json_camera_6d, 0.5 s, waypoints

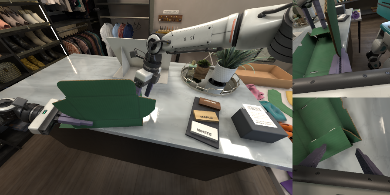R -25 7 506, -25 73 64, 54 -45 71, 98. L -239 105 430, 91 25 32, 3 75 -67, 3. Base. Head 0 45. Camera 432, 0 -71 -70
{"right": {"position": [-0.025, 0.007, 0.506], "rotation": [-0.804, -0.524, 0.282, 0.540, -0.445, 0.714], "gripper": 0.098}, "left": {"position": [-0.239, 0.105, 0.430], "rotation": [0.409, -0.617, -0.672, 0.030, 0.746, -0.666], "gripper": 0.003}, "base": [0.000, 0.000, 0.000], "head": [0.001, 0.779]}

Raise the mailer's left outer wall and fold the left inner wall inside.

{"right": {"position": [-0.010, 0.043, 0.523], "rotation": [-0.559, -0.619, 0.552, 0.822, -0.332, 0.462], "gripper": 0.073}, "left": {"position": [-0.234, 0.107, 0.432], "rotation": [0.407, -0.609, -0.681, 0.007, 0.747, -0.665], "gripper": 0.000}, "base": [0.000, 0.000, 0.000], "head": [0.001, 0.779]}
